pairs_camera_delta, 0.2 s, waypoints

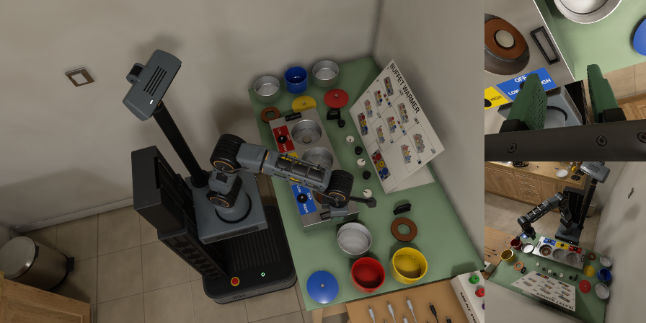R 308 161 1215, 16 49 86, 0 87 -49, 46. Base. Camera 2240, -17 -49 -86

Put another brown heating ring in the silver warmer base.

position x=+103 y=+1 z=-3 rotation rx=-4.1 ry=-12.1 rz=-22.7 | base forward=+0 left=+0 turn_left=+0.1
